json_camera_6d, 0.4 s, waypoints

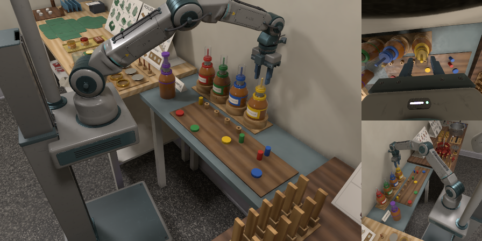R 333 -172 1157, 3 79 62, 55 50 -66, 46. Base. Camera 816, -2 -79 -61
{"arm": {"position": [0.333, -0.172, 1.157], "rotation": [0.832, -0.361, 0.421, 0.554, 0.502, -0.664], "gripper": 0.046}, "base": [0.000, 0.000, 0.000]}

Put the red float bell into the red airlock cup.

{"arm": {"position": [0.332, -0.207, 1.105], "rotation": [0.828, -0.361, 0.428, 0.560, 0.503, -0.659], "gripper": 0.046}, "base": [0.000, 0.000, 0.000]}
